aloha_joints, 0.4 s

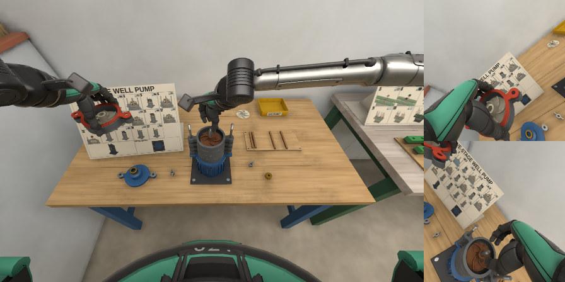R joints 101 35 -104 116 58 -61 67, 452 5 265, 0 -1 -100, 90 43 0, 32, tips 15 23 124, 24 70 125, 6 71 126, -10 40 66, -22 39 60. L joints 96 91 -90 135 61 -63 51, 424 292 319, 8 0 -100, -100 0 -8, 94, tips 15 4 125, 21 -104 124, 4 -105 126, -13 -103 122, -28 -101 104. Torso joints 330. Base. Head 0 49. Camera 98 0 621, 62 0 -78, 0 -100 0
[1.667, 1.592, -1.576, 2.358, 1.059, -1.095, 0.889, 0.98, 0.015, 0.004, 0.125, 0.021, -0.104, 0.124, 0.004, -0.105, 0.126, -0.013, -0.103, 0.122, -0.028, -0.101, 0.104, 1.760, 0.606, -1.811, 2.020, 1.006, -1.059, 1.171, 0.34, 0.015, 0.023, 0.124, 0.024, 0.070, 0.125, 0.006, 0.071, 0.126, -0.010, 0.040, 0.066, -0.022, 0.039, 0.060, 0.330, 0.000, 0.000, 0.000, 0.001, 0.850]

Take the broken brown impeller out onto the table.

[1.668, 1.591, -1.575, 2.359, 1.059, -1.097, 0.889, 0.82, 0.014, -0.012, 0.127, 0.020, -0.098, 0.126, 0.004, -0.098, 0.127, -0.012, -0.098, 0.123, -0.028, -0.102, 0.104, 1.742, 0.609, -1.821, 2.029, 0.975, -1.054, 1.188, 0.34, 0.015, 0.024, 0.124, 0.024, 0.071, 0.125, 0.006, 0.070, 0.126, -0.010, 0.040, 0.065, -0.021, 0.039, 0.060, 0.330, 0.000, 0.000, 0.000, 0.001, 0.850]
